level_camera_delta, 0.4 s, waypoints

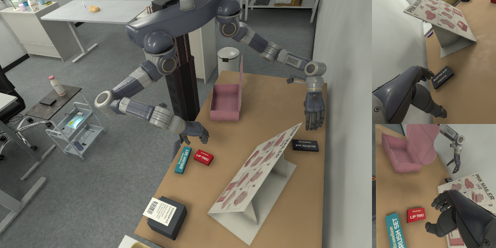R -61 742 606, 0 100 0, 94 0 35, 43, tips 15 17 124, 21 76 125, 4 76 125, -13 77 122, -27 78 110. L 476 818 730, 8 99 -9, 26 7 96, 92, tips 15 7 124, 21 -100 126, 4 -100 125, -12 -101 122, -28 -101 104. Base. Camera 1694, -10 72 69, 99 13 0

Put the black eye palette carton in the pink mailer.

R500500500500500500499t500500500i500500500m500500500r500500500l500500500 L477518414510493509499t500500500m500500500r500500500l500500500 B500500500
